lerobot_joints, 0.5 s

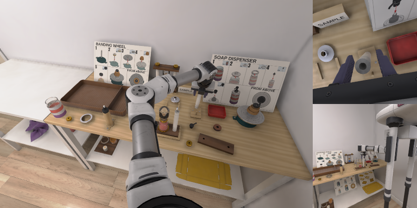R joints -30 90 94 73 103 69 -42, 940 -79 112, 37 -3 -93, -7 -100 0, 48. Torso joints 666. Base. Head 13 44. Camera 250 19 661, 70 17 -69, 23 -97 0
{"j1.pos": -29.7, "j2.pos": 89.9, "j3.pos": 93.9, "j4.pos": 72.9, "j5.pos": 103.4, "j6.pos": 69.2, "j7.pos": -42.1, "grip.pos": 44, "t1.pos": 666.0, "forward.pos": 0.0, "left.pos": 0.0, "turn_left.pos": 0.0, "pan.pos": 13.3, "tilt.pos": 44.0}

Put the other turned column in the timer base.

{"j1.pos": -29.7, "j2.pos": 89.8, "j3.pos": 94.0, "j4.pos": 72.8, "j5.pos": 103.4, "j6.pos": 69.2, "j7.pos": -42.2, "grip.pos": 1, "t1.pos": 666.0, "forward.pos": 0.0, "left.pos": -0.1, "turn_left.pos": 0.0, "pan.pos": 13.3, "tilt.pos": 44.0}
